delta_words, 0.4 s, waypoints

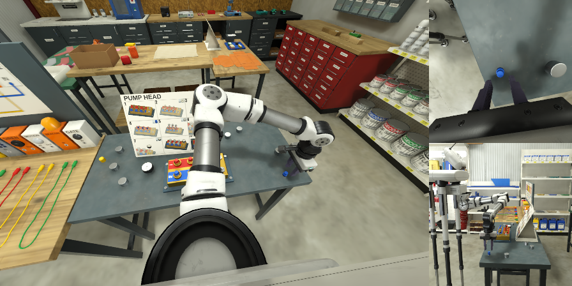R 334 551 318, 0 100 0, -13 0 99, 34. Base. Head -7 50. Camera 606, 0 76 65, 100 0 0

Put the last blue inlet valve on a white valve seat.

R left 9 down 20 away 1 B500500500
